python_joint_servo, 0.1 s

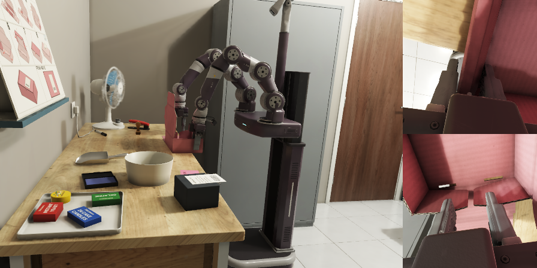R joints -14 40 7 94 0 41 -80, 483 -87 940, -2 0 -100, 100 6 -2, 41. L joints -9 28 25 106 -3 17 16, 430 135 892, 9 0 -100, 7 -100 1, 31. Torso joints 720. Base. Camera 756 1656 1281, -22 -95 -20, -97 22 6
right.servo_j([-0.236, 0.693, 0.113, 1.642, 0.002, 0.715, -1.401])
right.gripper.move(0.041)
left.servo_j([-0.154, 0.484, 0.428, 1.849, -0.053, 0.290, 0.275])
left.gripper.move(0.031)
torso.move(0.720)
base.move(0.000, 0.000, 0.000)

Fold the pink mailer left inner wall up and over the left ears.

right.servo_j([-0.232, 0.709, 0.118, 1.634, 0.007, 0.711, -1.407])
right.gripper.move(0.042)
left.servo_j([-0.150, 0.486, 0.425, 1.851, -0.051, 0.290, 0.269])
left.gripper.move(0.000)
